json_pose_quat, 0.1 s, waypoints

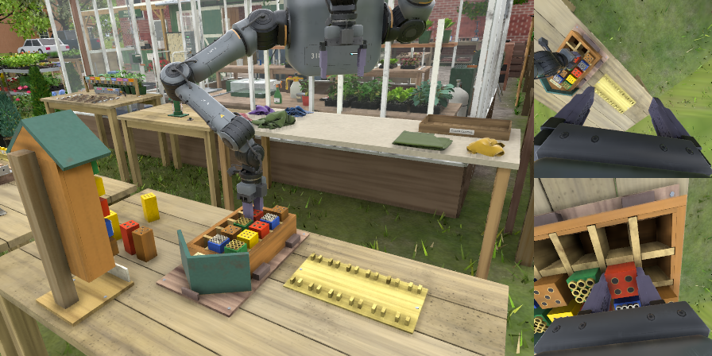R 340 -314 104, 0 0 -100, -82 58 0, 43. L 318 -40 527, 0 0 -100, 0 100 0, 94. Base. Camera 1383 -300 657, -93 3 -38, 5 100 -5
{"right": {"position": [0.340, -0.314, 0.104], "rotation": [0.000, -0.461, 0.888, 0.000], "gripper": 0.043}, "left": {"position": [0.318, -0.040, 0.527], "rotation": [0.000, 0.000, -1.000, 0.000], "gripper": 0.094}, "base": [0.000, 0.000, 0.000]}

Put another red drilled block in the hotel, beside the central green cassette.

{"right": {"rotation": [0.001, -0.461, 0.887, 0.000], "gripper": 0.048}, "left": {"position": [0.318, -0.041, 0.527]}, "base": [0.000, 0.000, 0.001]}
